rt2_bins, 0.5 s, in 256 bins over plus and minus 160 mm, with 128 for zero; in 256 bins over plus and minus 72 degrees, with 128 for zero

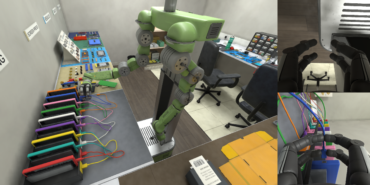R 552 -40 928, 11 99 2, 0 -2 100, 0, tips 19 -6 131, 18 7 131, -18 12 129, -18 -12 130. L 18 197 462, -27 0 -96, 0 -100 0, 30, tips 18 23 147, 18 -23 147, -18 -23 147, -18 23 147. Base. Camera 457 675 1495, -29 -72 -63, -94 35 4

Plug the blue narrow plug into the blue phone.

0 131 128 128 128 128 129 255 128 128 128 128 128 128 128 128 128 128 128 128 128 128 128 128 128 128 194 128 128 128 128 128 128 128 128 128 128 128 128 128 128 128
